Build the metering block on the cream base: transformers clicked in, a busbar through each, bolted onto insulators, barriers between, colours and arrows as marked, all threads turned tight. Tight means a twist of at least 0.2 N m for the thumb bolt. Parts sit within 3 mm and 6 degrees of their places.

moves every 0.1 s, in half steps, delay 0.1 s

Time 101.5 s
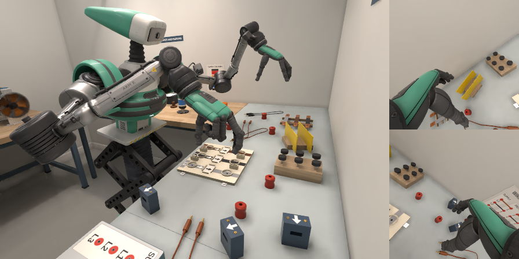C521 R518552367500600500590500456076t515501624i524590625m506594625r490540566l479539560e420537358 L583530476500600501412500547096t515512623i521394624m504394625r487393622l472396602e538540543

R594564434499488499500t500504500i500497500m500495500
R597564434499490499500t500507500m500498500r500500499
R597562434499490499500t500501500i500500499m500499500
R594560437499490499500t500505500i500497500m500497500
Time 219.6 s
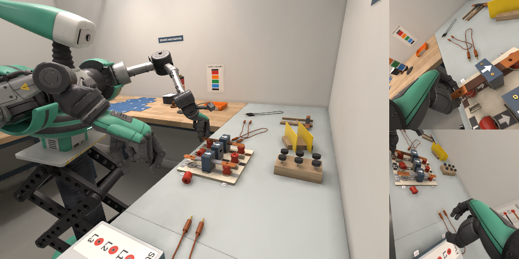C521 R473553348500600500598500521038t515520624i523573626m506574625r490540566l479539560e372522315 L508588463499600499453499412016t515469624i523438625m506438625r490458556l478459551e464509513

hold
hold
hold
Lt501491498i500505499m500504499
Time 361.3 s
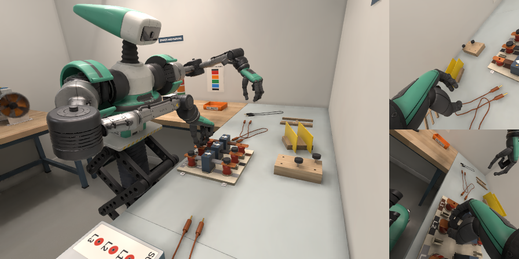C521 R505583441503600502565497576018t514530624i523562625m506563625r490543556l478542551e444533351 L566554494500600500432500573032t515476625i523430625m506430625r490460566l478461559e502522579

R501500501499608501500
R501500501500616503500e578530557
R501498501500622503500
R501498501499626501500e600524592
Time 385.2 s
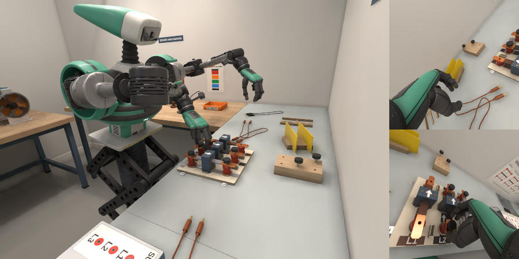C521 R506584441500600500563500423036t516520624i524571625m506573625r490541561l478540556e477517380 L566554494500600500432500573032t515476625i523430625m506430625r490460566l478461559e502522579

R501466499t499502500r500500502l500500502e495456503
R508452497r500500502e492452500
R516452491r500500502e487460491
R536464481r500500502l501500501e486480485
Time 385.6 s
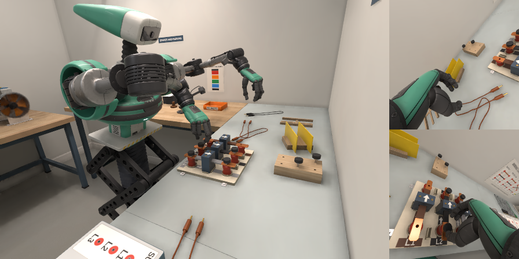C521 R507577441500600500564500423034t515522624i524571625m507571625r490541564l478540558e476510380 L566554494500600500432500573032t515476625i523430625m506430625r490460566l478461559e502522579

R558476471500498500500e486490482
R577492462500496500500e488500481
R592504454500494500500r500499501l500499501e489502482
R597508452500494500500e494506489
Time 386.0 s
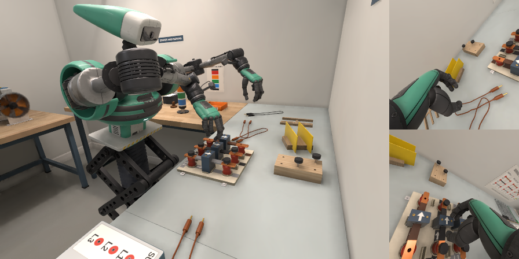C521 R519573434500600500565500424034t515522624i524571625m507571625r490541565l479540559e473507377 L566554494500600500432500573032t515476625i523430625m506430625r490460566l478461559e502522578

R590512457500494500500e500508497
R566516468
R539522481
R515518492500498497500
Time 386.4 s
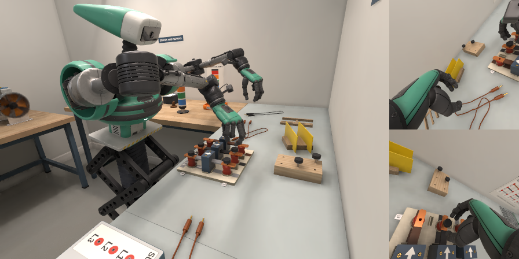C521 R535576426499600500567501426034t515522624i524571625m507571625r490540566l478539560e473509376 L566554494500600500432500573032t515476625i523430625m506430625r490460566l478461559e502522579

hold
hold
hold
R500512500
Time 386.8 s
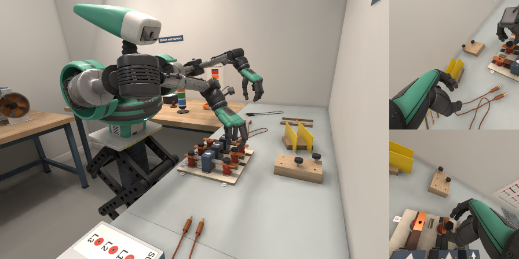C521 R536578426500600500568500427034t515522624i524571625m507571625r490540566l478539560e473510375 L566553494500600500432500573032t515476625i523430625m506430625r490460566l478461559e502522579

R499524499
R499528499
R499522499
R499514499
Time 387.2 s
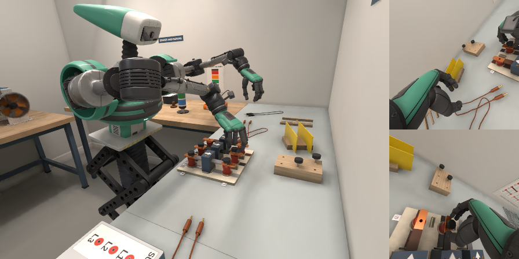C521 R536582426500600500568500427034t515522624i523571625m507571625r490540566l478539560e473512375 L566554494500600500432500573032t515476625i523430625m506430625r490460566l478461559e502522579

hold
hold
hold
R508502491504500504500
R518504483507500507500
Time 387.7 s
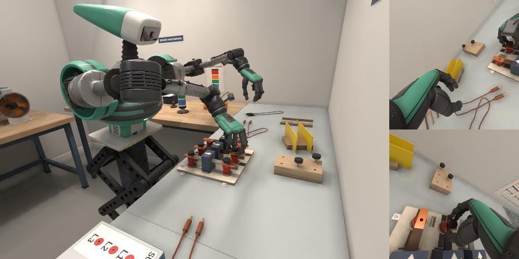C521 R536584426500600500568500427034t515522624i523571625m507571625r490540566l478539560e474513375 L566554494500600500432500573032t515476625i523430625m506430625r490460566l478461559e502522579

R525502490
R527500500
R530500497500500500500t501505500
R528500487t501507500
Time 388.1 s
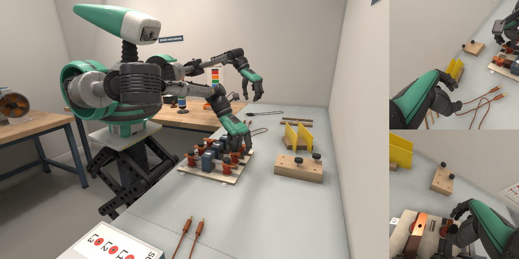C521 R540584424497600504568505427039t514517624i523571625m507571625r490540566l478539560e474515375 L566553494500600500432500573032t515476625i523430625m506430625r490460566l478461559e502522579

R520498475t501509500
R510498468t499510499e492490490
R494500468t497510499e486490482
R480500471t493508499
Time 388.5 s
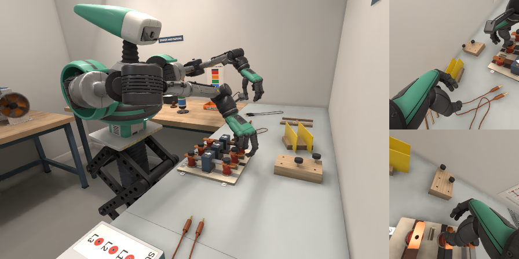C521 R545584421497600504568505427036t521520625i523571625m507571625r490540566l478539560e474515375 L567554495500600500432500573032t515476625i523430625m506430625r490460566l478461559e502522579

R468502482499500501500t491503499
R464502498t489497500
R468502514t492492501
R477502528t495489501
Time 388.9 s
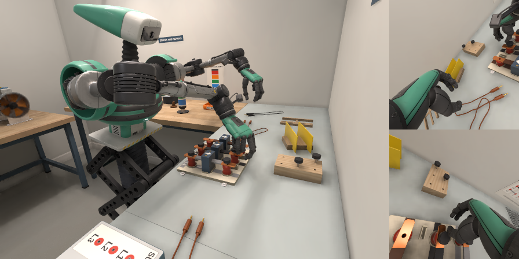C521 R540584417497600504567505426022t515534622i523571625m507571625r490540566l478539560e471514371 L566554494500600500432500573032t515476625i523430625m506430625r490460566l478461559e502522578

R492500533t499487502
R505500534t502489501
R518498524t504493501
R525498514t507498501
